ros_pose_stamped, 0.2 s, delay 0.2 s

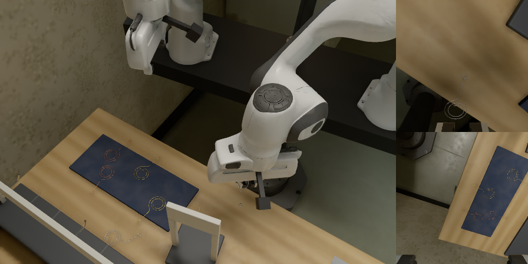R 493 -216 331, 3 5 -100, 97 23 4, 80. L 574 57 100, 7 -3 -100, 55 -84 7, 12. Camera 1012 137 851, -55 -27 -79, -43 90 -1
right_pose: {position: {x: 0.4935, y: -0.2164, z: 0.3309}, orientation: {x: -0.621, y: -0.784, z: -0.028, w: 0.002}}
right_gripper: {position: 0.0800}
left_pose: {position: {x: 0.5739, y: 0.0569, z: 0.1000}, orientation: {x: 0.957, y: 0.286, z: 0.029, w: 0.026}}
left_gripper: {position: 0.0123}

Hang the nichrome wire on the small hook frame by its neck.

right_pose: {position: {x: 0.4935, y: -0.2164, z: 0.3309}, orientation: {x: -0.621, y: -0.783, z: -0.028, w: 0.003}}
left_pose: {position: {x: 0.5795, y: 0.0509, z: 0.0405}, orientation: {x: 0.983, y: 0.183, z: 0.001, w: 0.001}}
